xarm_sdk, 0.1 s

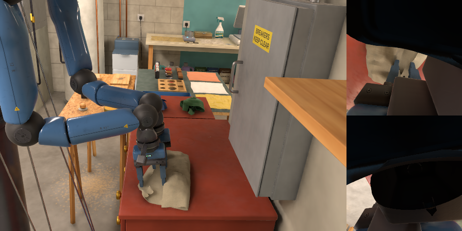R 429 -151 938, 13 0 -99, 99 0 13, 59. L 452 -46 938, 17 0 -99, -99 0 -17, 28. Base. Camera 417 -979 1530, 7 91 -40, 100 -5 6
right.set_servo_cartesian([428.7, -150.7, 938.5, 172.6, 0.2, 89.9])
right.set_gripper_position(534)
left.set_servo_cartesian([452.3, -46.2, 937.5, -170.2, -0.1, -90.1])
left.set_gripper_position(258)
base.move(0.0, 0.0, 0.0)

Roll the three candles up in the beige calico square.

right.set_servo_cartesian([427.8, -151.3, 935.2, 172.5, 0.3, 89.9])
right.set_gripper_position(541)
left.set_servo_cartesian([448.5, -45.7, 934.3, -170.2, -0.1, -90.1])
left.set_gripper_position(312)
base.move(-0.2, 0.0, 0.0)
